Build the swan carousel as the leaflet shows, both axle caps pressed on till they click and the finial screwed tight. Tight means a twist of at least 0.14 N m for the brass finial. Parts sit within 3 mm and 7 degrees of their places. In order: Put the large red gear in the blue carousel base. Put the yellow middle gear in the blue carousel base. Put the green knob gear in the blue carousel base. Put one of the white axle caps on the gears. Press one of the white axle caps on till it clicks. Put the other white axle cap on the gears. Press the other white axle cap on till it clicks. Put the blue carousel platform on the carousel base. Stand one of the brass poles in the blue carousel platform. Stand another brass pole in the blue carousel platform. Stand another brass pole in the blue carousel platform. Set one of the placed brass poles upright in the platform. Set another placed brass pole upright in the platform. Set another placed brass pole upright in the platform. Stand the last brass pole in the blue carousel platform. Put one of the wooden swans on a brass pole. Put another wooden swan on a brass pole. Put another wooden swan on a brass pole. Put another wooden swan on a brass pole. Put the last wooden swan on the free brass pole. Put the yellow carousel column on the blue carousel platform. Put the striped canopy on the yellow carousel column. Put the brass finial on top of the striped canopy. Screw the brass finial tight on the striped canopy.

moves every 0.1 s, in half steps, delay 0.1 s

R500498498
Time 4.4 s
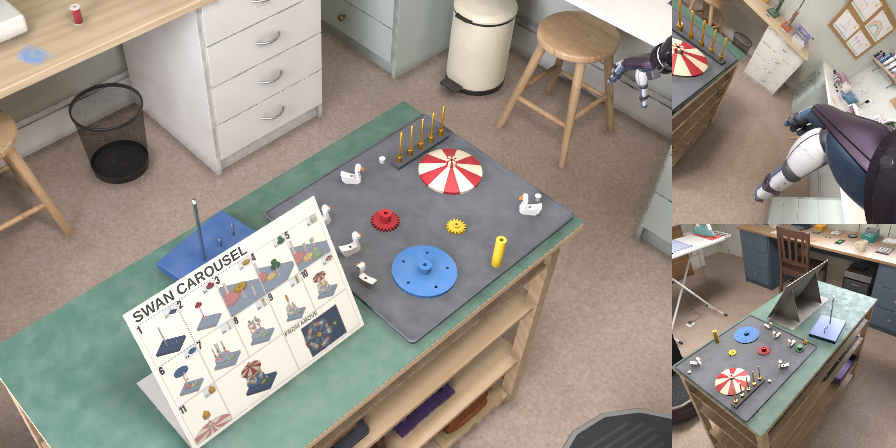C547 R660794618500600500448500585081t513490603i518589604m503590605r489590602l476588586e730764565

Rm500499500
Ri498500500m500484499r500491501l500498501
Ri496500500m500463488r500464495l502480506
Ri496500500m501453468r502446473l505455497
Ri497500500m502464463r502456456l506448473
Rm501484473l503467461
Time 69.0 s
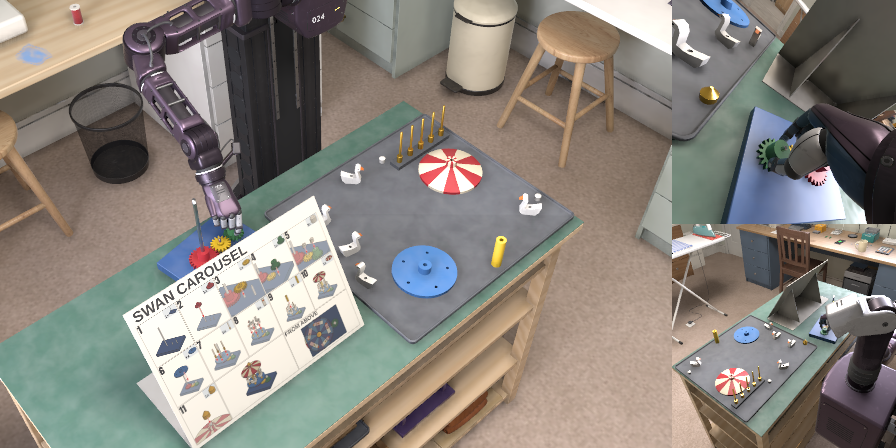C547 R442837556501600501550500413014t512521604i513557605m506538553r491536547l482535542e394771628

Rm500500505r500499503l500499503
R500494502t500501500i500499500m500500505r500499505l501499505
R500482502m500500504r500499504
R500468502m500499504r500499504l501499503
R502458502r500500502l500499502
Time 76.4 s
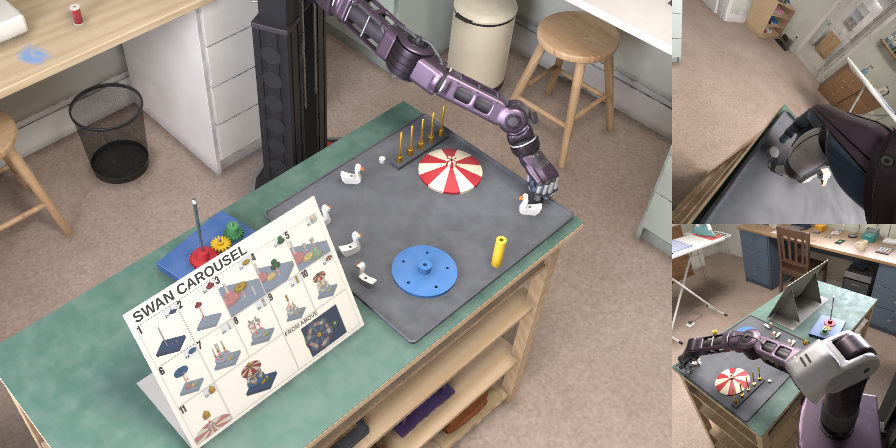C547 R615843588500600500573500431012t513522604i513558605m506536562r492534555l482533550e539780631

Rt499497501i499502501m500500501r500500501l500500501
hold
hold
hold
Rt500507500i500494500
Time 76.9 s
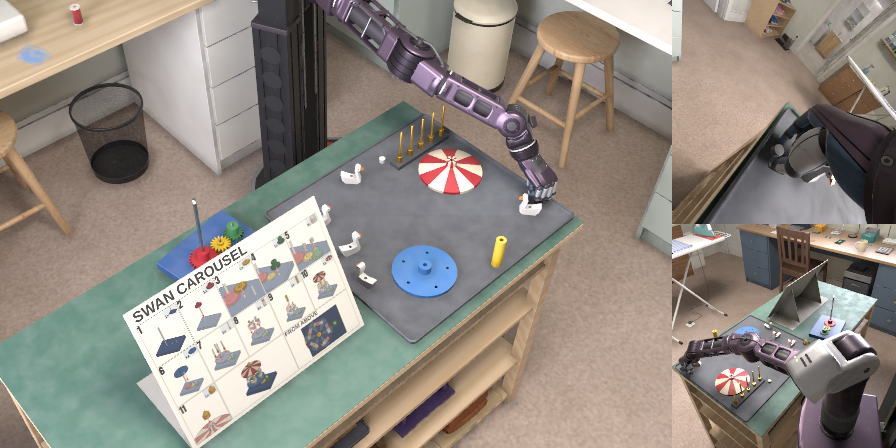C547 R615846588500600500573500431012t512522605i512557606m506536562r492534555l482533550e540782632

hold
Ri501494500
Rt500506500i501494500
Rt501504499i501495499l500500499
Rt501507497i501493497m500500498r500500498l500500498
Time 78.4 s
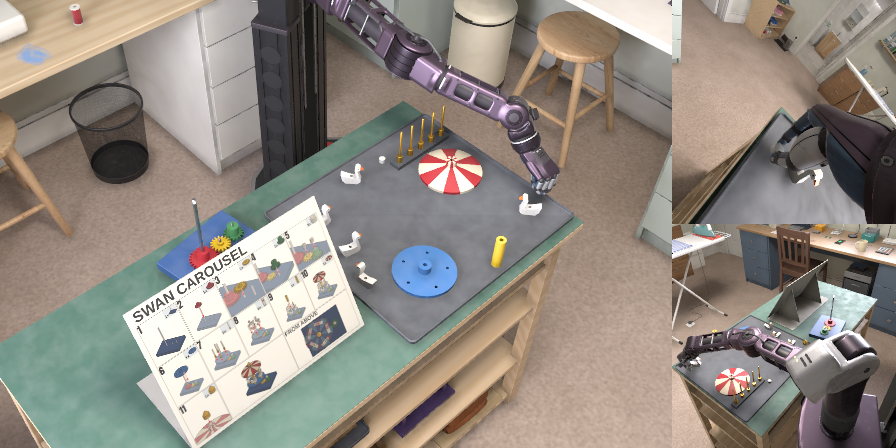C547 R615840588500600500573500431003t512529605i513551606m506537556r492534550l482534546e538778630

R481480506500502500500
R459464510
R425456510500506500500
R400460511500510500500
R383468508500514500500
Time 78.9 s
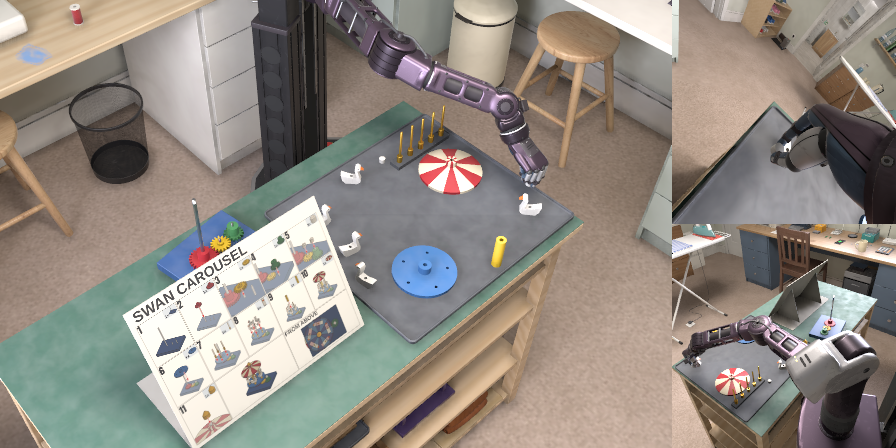C547 R606834589500600500571500429003t512529605i513551606m506537556r492534550l482534546e528772623

R381474504500516502500
R380480500502516502500
R380482499502516502500
R377484495500518502500
R378486493500520502500
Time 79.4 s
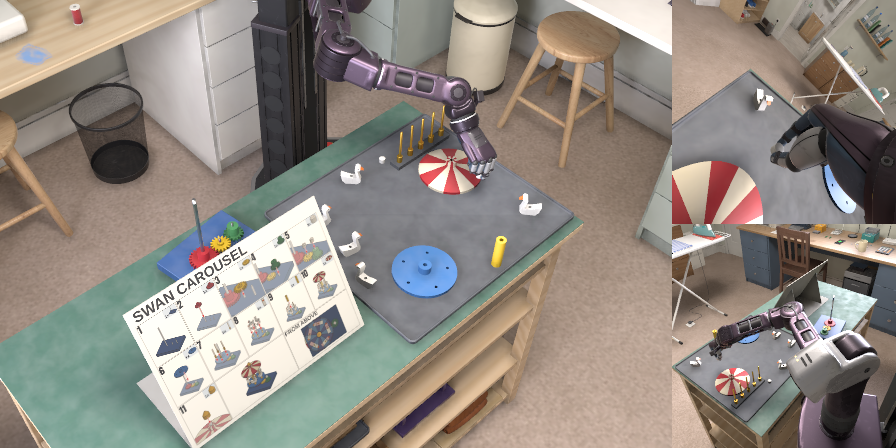C547 R576828589500600500561500420003t512529605i513551606m506537556r492534550l482534546e499767615

R380488490500520502500
R380490488500520502500
R379490486500520500500
R381492484502520500500
R381494482502522502500
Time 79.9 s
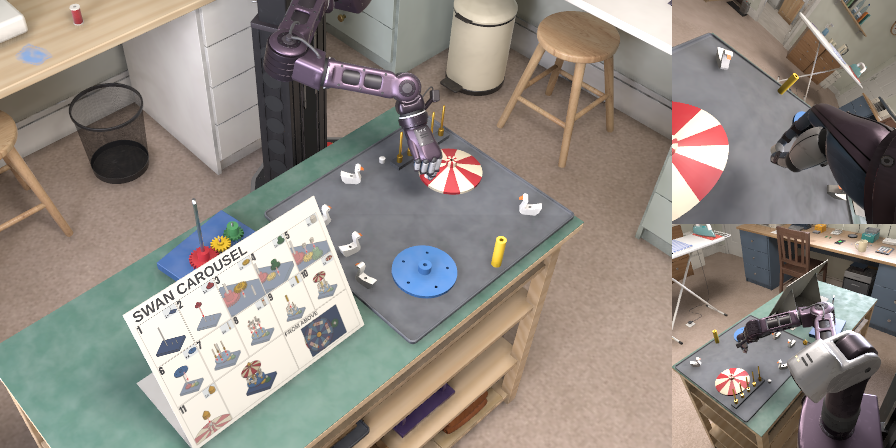C547 R546825586501600499546499411003t512529605i513551606m506537556r492534550l482534546e472769617

R380496480500522502500e409520544
R384496479500522502500
R384498477500522500500
R385498475500522502500
R385498473500522502500e436514551
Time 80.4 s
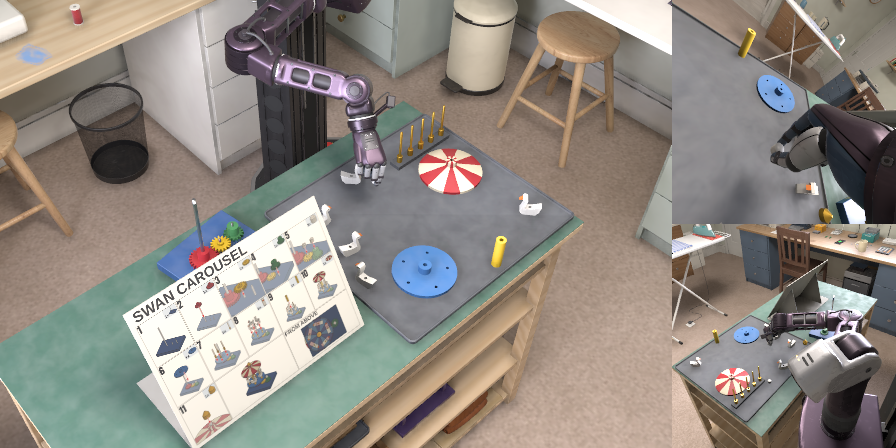C547 R517825580500600500528500404003t512529605i513551606m506537556r492534550l482534546e449773628

R386498469500522502500e444514549
R386502467500522500500e450510548
R385502465498520500500e458506545
R387502464498520502500t502508498i502490497r500501499l500500499e465504539
R389504462500520502500e475500529
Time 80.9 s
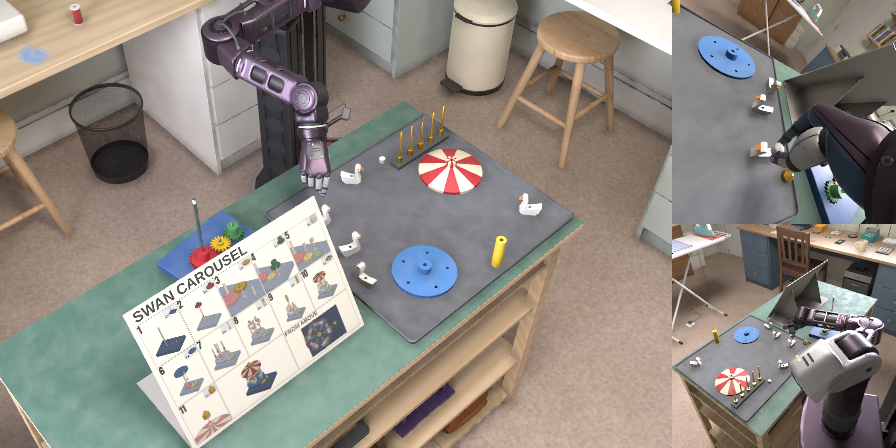C547 R488825572500600500511500401003t512529605i513551606m506537556r492534550l482534546e435775640

R393504461500518500500e482500522
R392506457500518500500e488500514
R392508455498518502500e495504507
R396508455498516502500e502506500
R402510454498514502500e509508492
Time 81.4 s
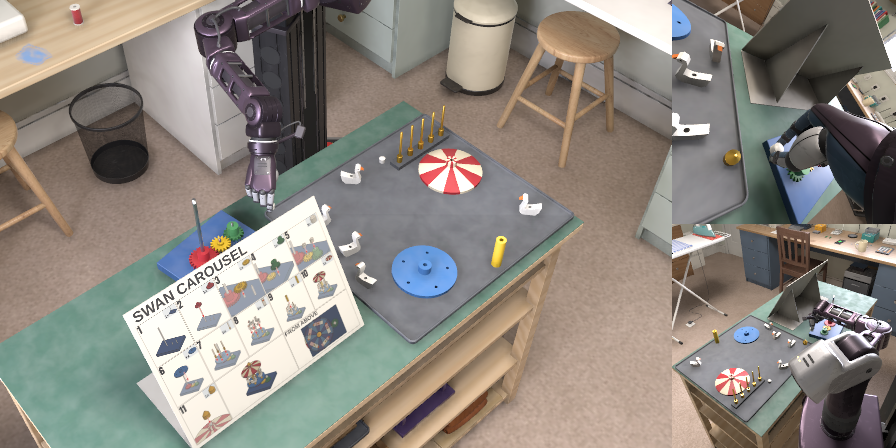C547 R460827561500600500495500400003t513529605i514551606m506537556r492535549l482534545e431775645

R414510457498512500500
R425510459500510500500
R436512463500508502500
R447514465498504502500
R465520476
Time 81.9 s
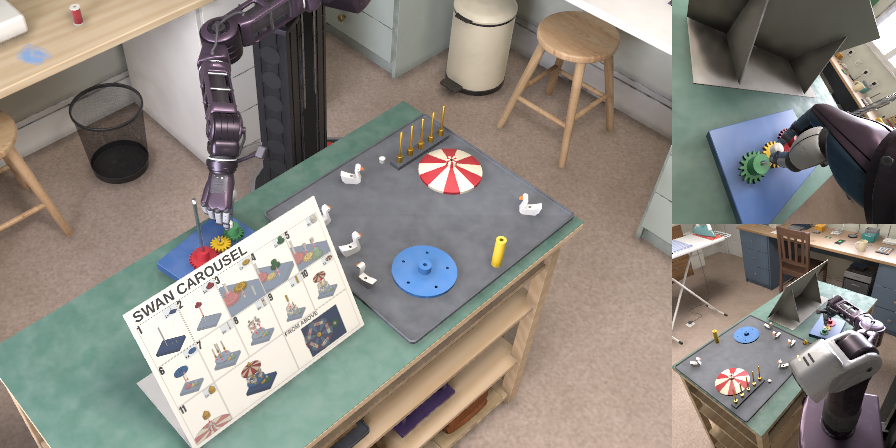C547 R439830551500600501486501401003t513529605i514551606m506537556r492535549l482534545e435777641

R481522485
R493516495
R500506500
hold
hold
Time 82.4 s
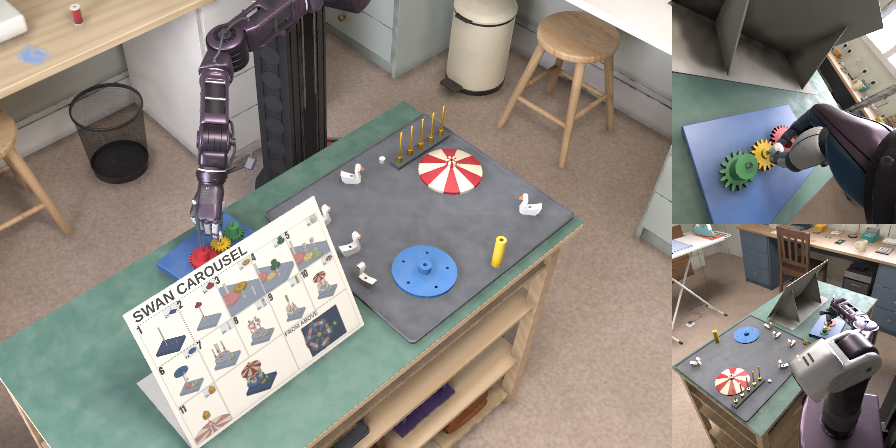C547 R435834548500600500486500401003t513529605i514551606m506537556r492535549l482534545e438779638

hold
hold
R507500503
R509500502
hold
hold
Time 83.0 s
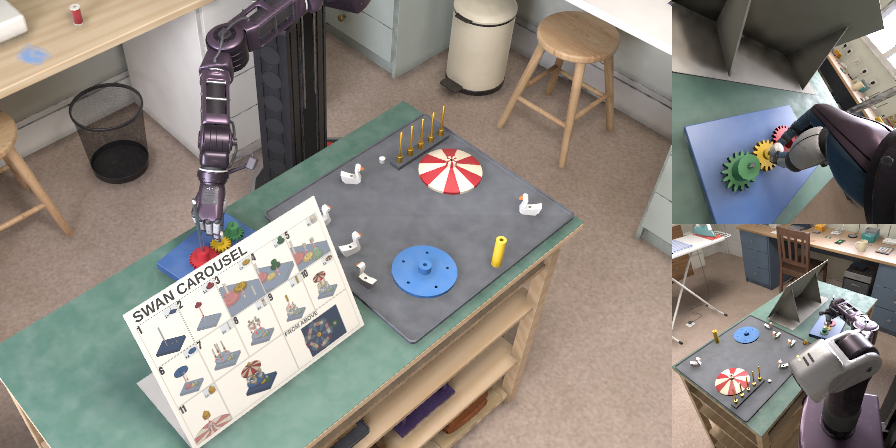C547 R436834548500600500486500401003t513529605i514551606m506537556r492535549l482534545e438779638

hold
R500504502
R500508502500500498500
R500510502
R502510502
hold
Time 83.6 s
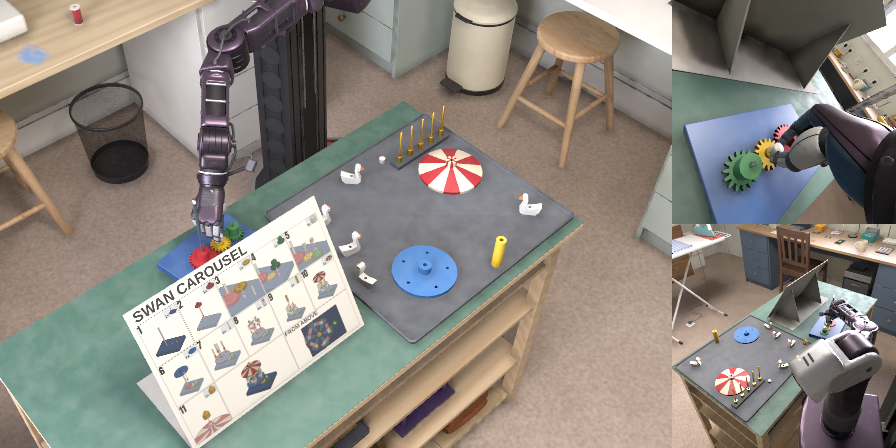C547 R435836548501600500486500401003t513529605i514551606m506537556r492535549l482534545e438779637

hold
hold
R503502504
R503504504
R502504502
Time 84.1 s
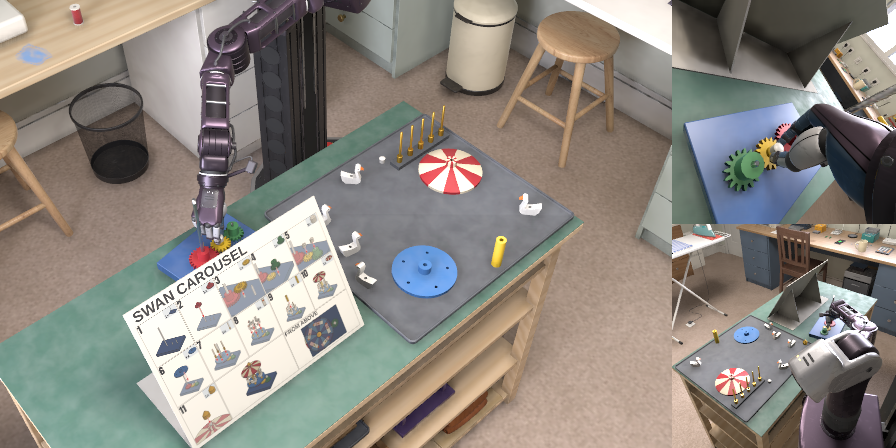C547 R435837548500600500486500401003t513529605i514551606m506537556r492535549l482534545e439780637

hold
hold
R503498504t500506498i501493498
R503496504t500502499i500498499
Rt500499500i500501500
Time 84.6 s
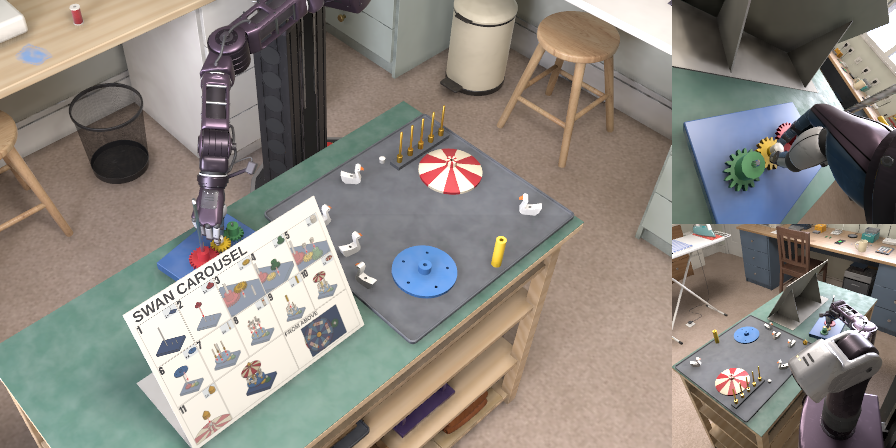C547 R435837548501600500486500401003t513528605i514551606m506537556r492535549l482534545e439780637

Rt500497500i500503500
Rt500495500i500505500
Rt500489499i500511499m500499503r500500502l500500501
Rt500491499i499508499m500499504l500500503
Rt499495499i499504499m500500505r500498503
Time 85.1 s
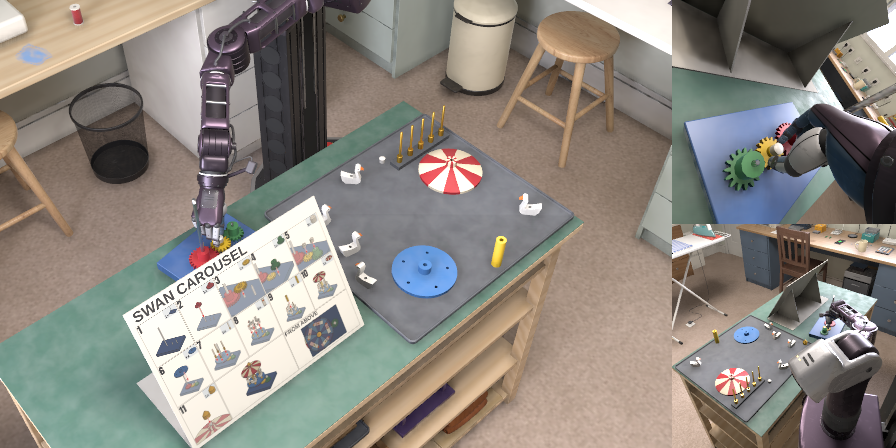C547 R435837548501600500486500401015t513521605i513559606m506537558r492535550l482534545e439780637

Rr500498503
R504492501r500499504l500500501
R504480501m499500501l500500501e500500502
R505474505l500500501
R505478513l501499502
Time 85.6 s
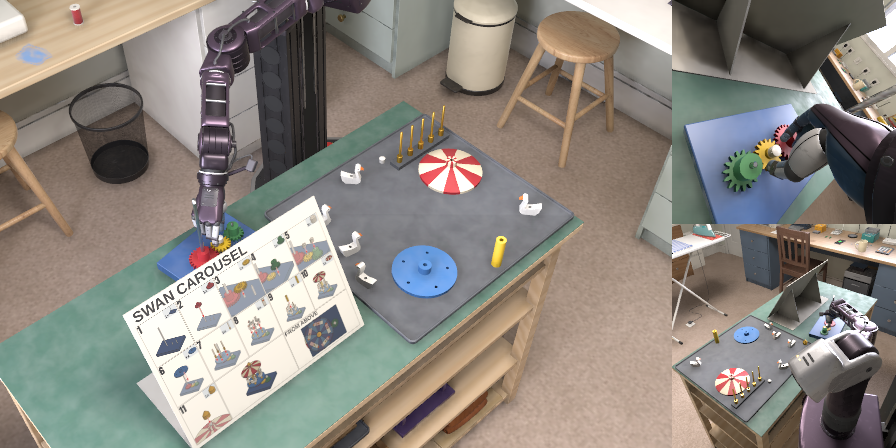C547 R436835548500600500486500401019t512518604i513561605m505537562r492534555l482534548e438780637

R506484521
R508492529
R509496525
R505498515
hold
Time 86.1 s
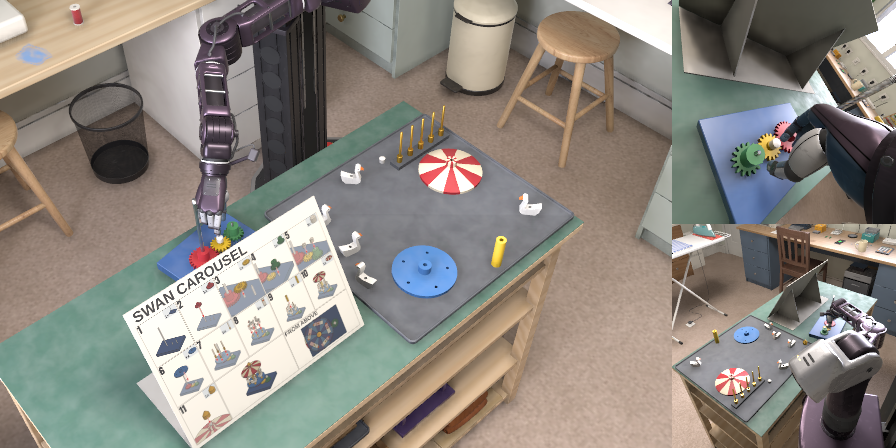C547 R437832553500600500486500401019t512518604i513561605m505537562r492534555l482533550e434778642

hold
hold
R504506501
R504514501
R504518501
R504516501
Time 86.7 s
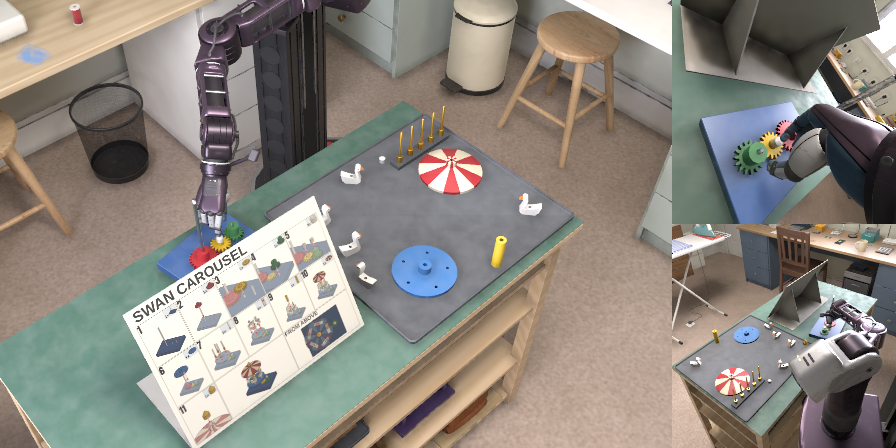C547 R437833553500600500486500401019t512518604i513561605m505537562r492534555l482533550e434778642

R503518504
R500520502
hold
R500518502i501499501
R500508502
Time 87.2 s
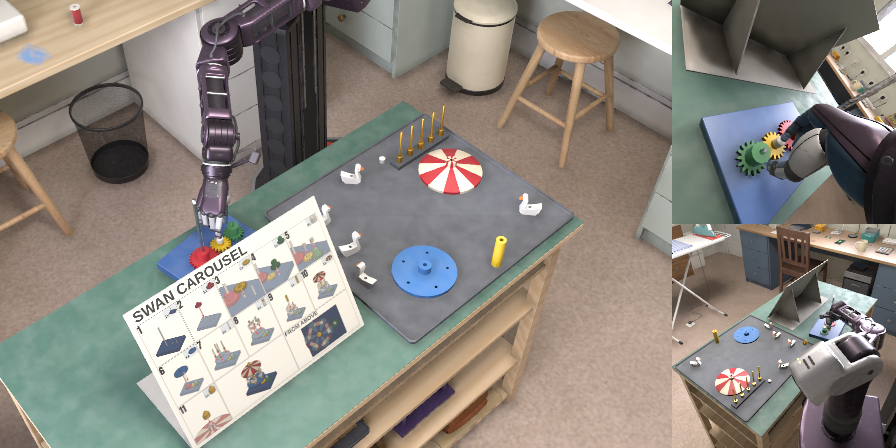C547 R437835553501600498486498401019t512518604i512561604m505537562r492534555l482533550e434779642

R501498504i501499502
R502490502e500498500
R503482504e500500498
R503482504
Ri499500499
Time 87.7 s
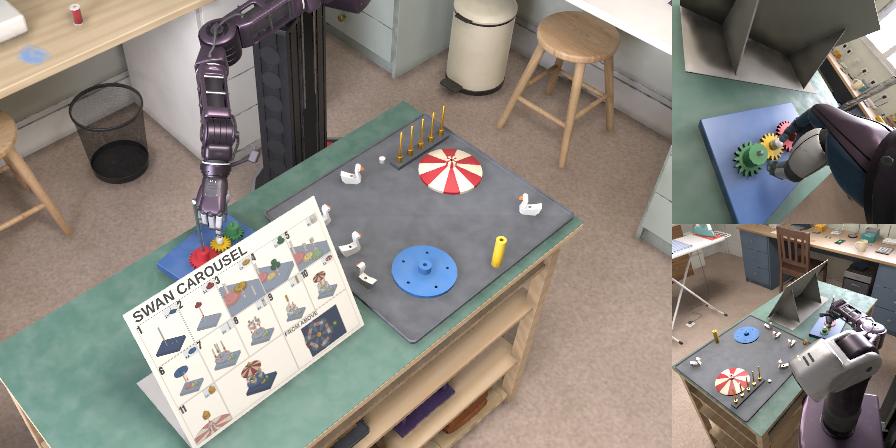C547 R437833553501600500486500401018t512518604i513560606m505537562r492534555l482533550e434779642

hold
hold
hold
R507480505i500501500
R513464514500498502500
R536462538500488502500
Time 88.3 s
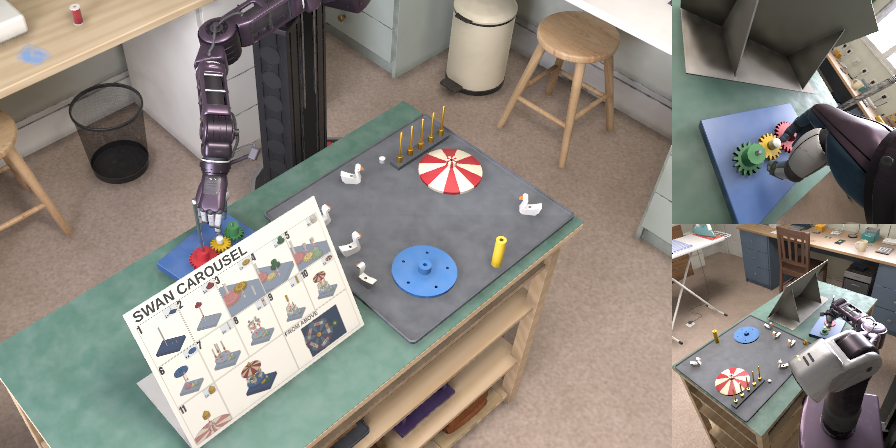C547 R437831553501600500486500401018t512518604i513560605m505537562r492534555l482533550e433778643

R559472564501476504500e465486543
R571480576501468504500e465496551
R573486574501462504500
R572492568501460506500
R569496564499460506500
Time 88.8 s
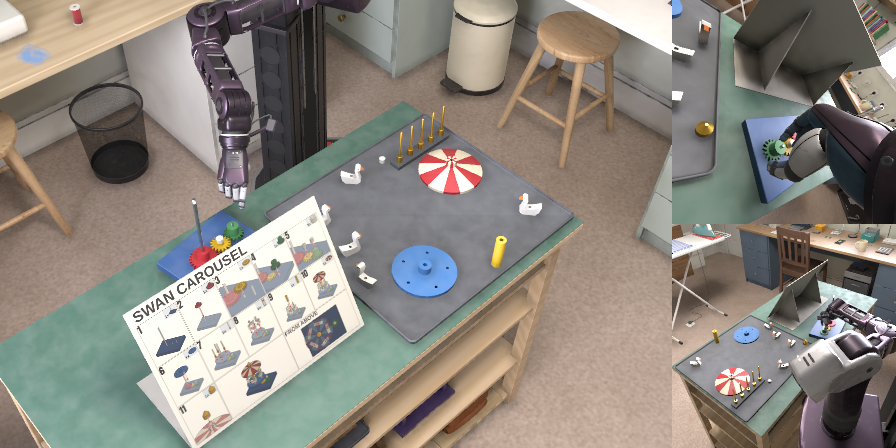C547 R449824567497600499506500400019t512518604i513561605m505537562r492534555l482533550e426774653

R564496559499460506500e487460519
R564498557499458504500e492442514
R561500554501458504500e499436504
R561500552499460504500e504438499
R560500550499460504500e509436494
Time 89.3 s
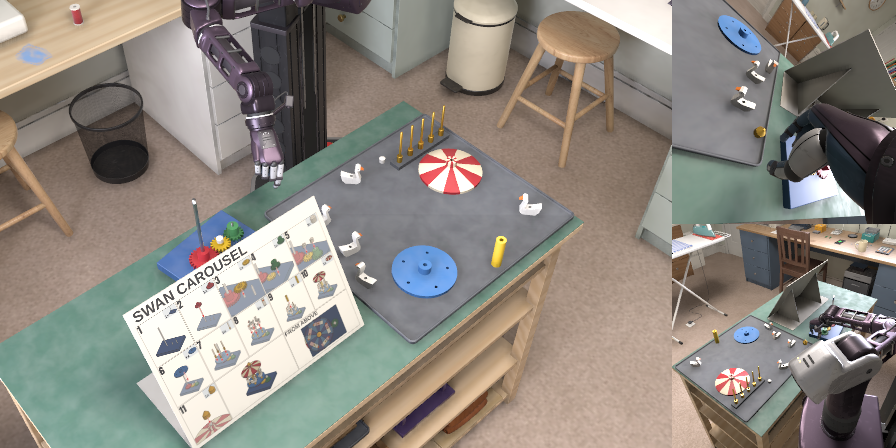C547 R465823581492600496540500408019t512518604i513561605m505537562r492534555l482533550e423764658

R560502550499460504500e514438489
R562502547497460505500e518438486
R562502547497460505500e523444481
R562502547496460503500e530444476
R562504545496460503500e532450474
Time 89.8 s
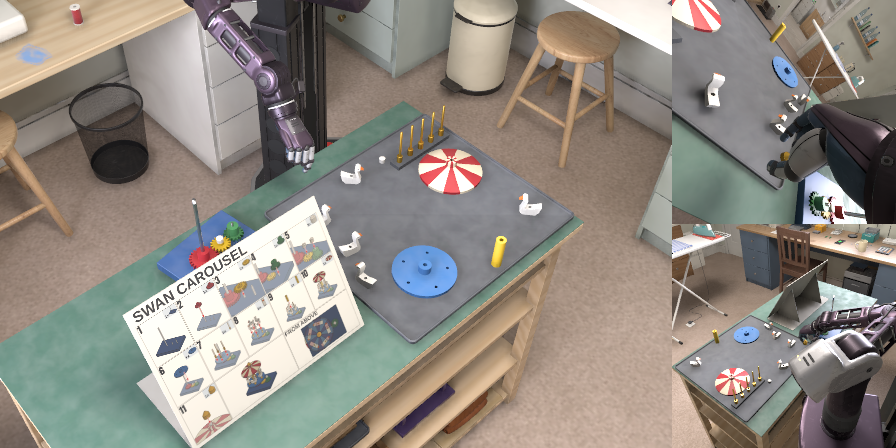C547 R479823592490599490568500427019t512518604i513561605m505537562r492534555l482533550e426749656

R562506545496460503500e533458471
R565506545496460503500e533468469
R565506545494460503500e532476467
R568508546494460503500e532484465
R570510546494460503500e532494463
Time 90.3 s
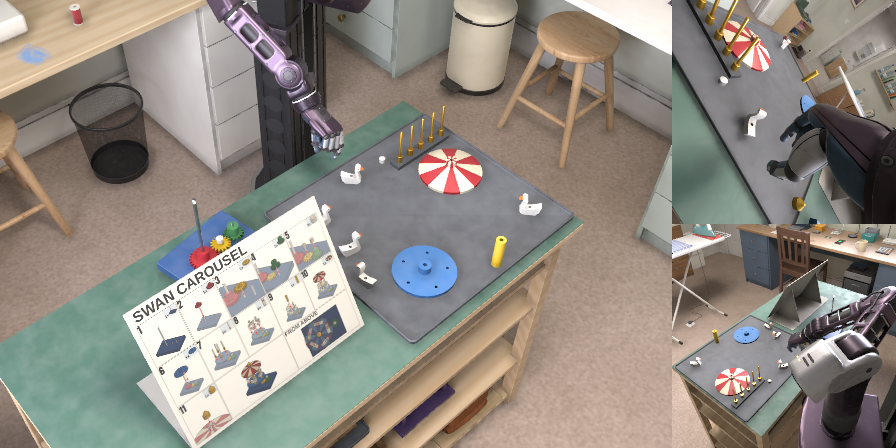C547 R494825603491598483589500454019t512518604i513561605m505537562r492534555l482533550e434740649

R574510545496460501500
R578512544494460501500
R582516545494460501500
R588522544494464501500
R587528540496468499500
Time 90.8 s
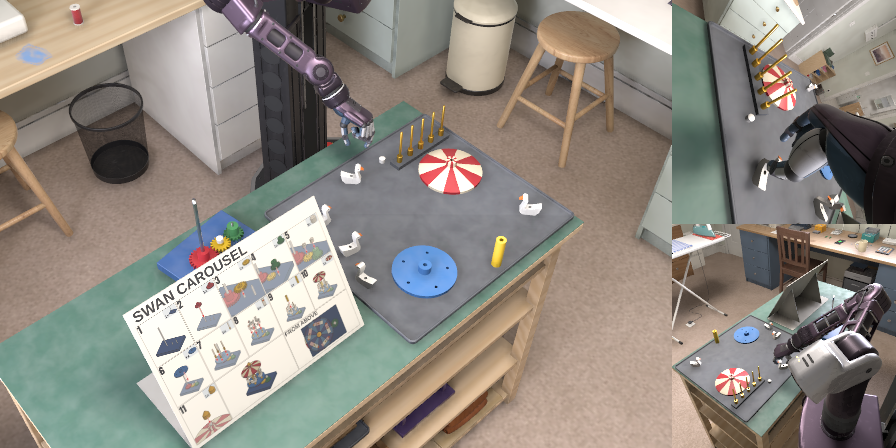C547 R513828614497597476599500488019t512518604i513561605m505537562r492534555l482533550e441743639

R566534528498480498500
R540536517
R518526507500498500500
hold
hold
